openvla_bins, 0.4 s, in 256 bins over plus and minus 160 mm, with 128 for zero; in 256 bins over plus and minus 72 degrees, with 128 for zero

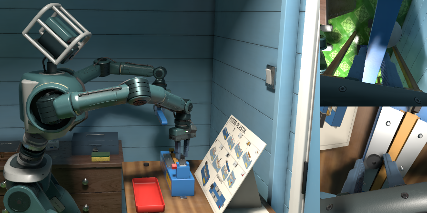R 91 202 1809, -1 98 21, -77 12 -63, 33. L -2 33 2245, -1 98 21, 99 -1 12, 25. Base. Camera 1477, 2 -98 -21

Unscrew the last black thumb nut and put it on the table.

128 128 128 127 174 138 1 128 128 128 128 128 128 0 128 128 128
